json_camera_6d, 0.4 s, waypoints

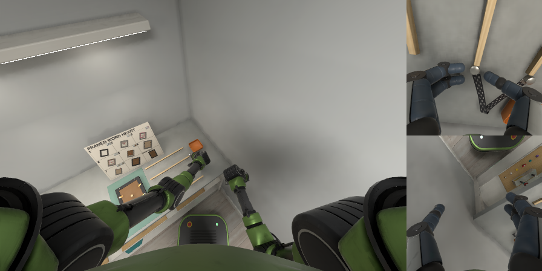R 218 304 895, -2 50 87, -100 4 -5, 111, tips 0 -65 146, 12 64 147, -12 63 146. L -46 230 1071, 0 57 82, -65 -62 43, 30, tips 0 24 130, 12 -23 131, -12 -23 130. Base. Head 0 55. Camera 1018, 0 -57 -82
{"right": {"position": [0.218, 0.304, 0.895], "rotation": [0.058, 0.866, -0.496, -0.998, 0.040, -0.047], "gripper": 0.111, "thumb": [0.000, -0.065, 0.146], "index": [0.012, 0.064, 0.147], "middle": [-0.012, 0.063, 0.146]}, "left": {"position": [-0.046, 0.230, 1.071], "rotation": [-0.757, 0.535, -0.374, -0.653, -0.621, 0.433], "gripper": 0.030, "thumb": [0.000, 0.024, 0.130], "index": [0.012, -0.023, 0.131], "middle": [-0.012, -0.023, 0.130]}, "base": [0.000, 0.000, 0.000], "head": [-0.002, 0.959]}

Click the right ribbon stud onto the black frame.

{"right": {"position": [0.218, 0.304, 0.895], "rotation": [0.058, 0.866, -0.497, -0.998, 0.040, -0.048], "gripper": 0.111, "thumb": [0.000, -0.065, 0.146], "index": [0.012, 0.064, 0.147], "middle": [-0.012, 0.063, 0.146]}, "left": {"position": [-0.047, 0.230, 1.074], "rotation": [-0.639, 0.631, -0.440, -0.769, -0.524, 0.366], "gripper": 0.030, "thumb": [0.000, 0.024, 0.129], "index": [0.012, -0.023, 0.131], "middle": [-0.012, -0.023, 0.131]}, "base": [0.000, 0.000, 0.000], "head": [-0.002, 0.959]}
